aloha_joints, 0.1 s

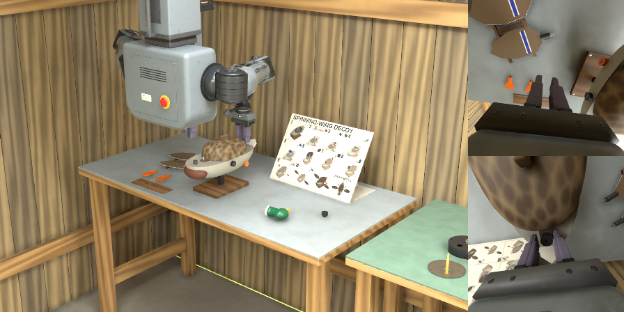R joints 88 -19 -112 48 -73 13 159, 509 117 982, 0 0 -100, 0 100 0, 30. L joints 103 59 -126 116 -65 -4 -37, 402 329 984, 0 0 -100, 0 -100 0, 18. Torso joints 762. Base. Camera -1675 -1798 1941, 70 63 -34, 67 -75 -1
[1.801, 1.030, -2.196, 2.016, -1.135, -0.077, -0.642, 0.19, 1.540, -0.326, -1.959, 0.840, -1.269, 0.225, 2.782, 0.32, 0.762, 0.000, 0.000, 0.000]

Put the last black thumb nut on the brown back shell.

[1.801, 1.030, -2.196, 2.016, -1.135, -0.077, -0.642, 0.19, 1.575, -0.312, -1.926, 0.873, -1.300, 0.228, 2.790, 0.32, 0.762, 0.000, 0.000, 0.000]
